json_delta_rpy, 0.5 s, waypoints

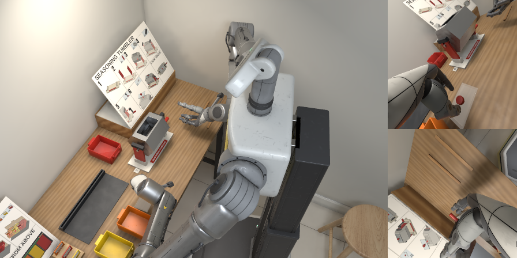R 372 -394 138, 98 -22 -1, -3 -8 -100, 100, tips 9 -7 134, 26 109 135, 6 109 135, -11 44 71. L 444 9 60, 0 0 -100, -69 72 0, 24, tips 14 -23 134, 16 -79 136, 7 -47 81, -11 -44 72. Base. Camera 94 714 1499, 12 -59 -80, -98 -19 0

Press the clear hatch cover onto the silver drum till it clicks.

{"right": {"position": {"x": 0.0, "y": 0.2, "z": 0.1}, "thumb": {"thumb_x": 0.1, "thumb_y": -1.0, "thumb_z": -0.3}, "middle": {"middle_x": 0.0, "middle_y": -0.2, "middle_z": 0.0}, "ring": {"ring_x": 0.0, "ring_y": 0.0, "ring_z": -0.8}}, "left": {"position": {"x": 0.7, "y": 0.5, "z": -34.9}, "rotation": {"roll": 0.0, "pitch": -0.1, "yaw": 0.0}, "thumb": {"thumb_x": -0.2, "thumb_y": 0.0, "thumb_z": -0.1}, "index": {"index_x": 0.4, "index_y": 0.0, "index_z": 0.1}, "middle": {"middle_x": -0.1, "middle_y": -0.5, "middle_z": -0.2}, "ring": {"ring_x": 0.0, "ring_y": 0.0, "ring_z": 0.3}}, "base": {"forward": 0.1, "left": 0.0, "turn_left": 0.0}}
